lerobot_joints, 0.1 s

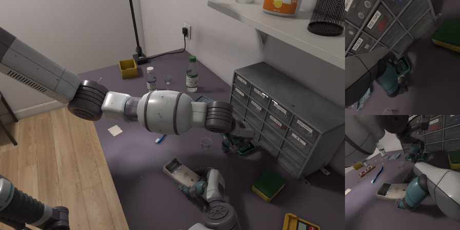R joints 27 29 -28 84 90 -58 -10, 591 -73 16, -39 68 -62, 87 50 0, 37, tips 23 18 154, 23 96 155, 9 56 78. L joints 47 3 -38 68 -10 -75 41, 805 14 8, -4 20 -98, -99 -14 1, 10, tips 24 -37 133, 26 -80 136, 9 -54 93. Torso joints 547. Camera 412 -498 703, 21 73 -65, 95 -31 -3
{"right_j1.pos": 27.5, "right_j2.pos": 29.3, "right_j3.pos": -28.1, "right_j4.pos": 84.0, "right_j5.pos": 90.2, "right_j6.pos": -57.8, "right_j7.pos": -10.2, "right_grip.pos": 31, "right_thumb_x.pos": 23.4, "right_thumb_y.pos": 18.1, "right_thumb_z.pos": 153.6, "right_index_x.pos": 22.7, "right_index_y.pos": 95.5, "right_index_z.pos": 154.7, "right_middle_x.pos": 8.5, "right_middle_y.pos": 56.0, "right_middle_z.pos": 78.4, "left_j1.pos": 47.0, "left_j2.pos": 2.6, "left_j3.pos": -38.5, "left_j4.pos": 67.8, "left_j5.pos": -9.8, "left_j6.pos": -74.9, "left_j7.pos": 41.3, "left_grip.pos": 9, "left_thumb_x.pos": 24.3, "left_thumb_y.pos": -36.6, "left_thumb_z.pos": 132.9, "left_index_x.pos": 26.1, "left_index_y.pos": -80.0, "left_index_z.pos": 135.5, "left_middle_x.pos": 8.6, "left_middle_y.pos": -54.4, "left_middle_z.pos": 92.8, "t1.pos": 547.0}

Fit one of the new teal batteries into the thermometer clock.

{"right_j1.pos": 27.6, "right_j2.pos": 29.3, "right_j3.pos": -28.2, "right_j4.pos": 83.8, "right_j5.pos": 90.0, "right_j6.pos": -57.8, "right_j7.pos": -10.2, "right_grip.pos": 18, "right_thumb_x.pos": 23.8, "right_thumb_y.pos": 53.1, "right_thumb_z.pos": 146.4, "right_index_x.pos": 26.6, "right_index_y.pos": 61.5, "right_index_z.pos": 145.9, "right_middle_x.pos": 8.5, "right_middle_y.pos": 56.0, "right_middle_z.pos": 78.4, "left_j1.pos": 47.1, "left_j2.pos": 2.6, "left_j3.pos": -38.4, "left_j4.pos": 67.8, "left_j5.pos": -9.8, "left_j6.pos": -74.9, "left_j7.pos": 41.3, "left_grip.pos": 8, "left_thumb_x.pos": 24.2, "left_thumb_y.pos": -36.8, "left_thumb_z.pos": 132.9, "left_index_x.pos": 26.1, "left_index_y.pos": -78.5, "left_index_z.pos": 135.6, "left_middle_x.pos": 7.8, "left_middle_y.pos": -54.4, "left_middle_z.pos": 93.0, "t1.pos": 546.8}
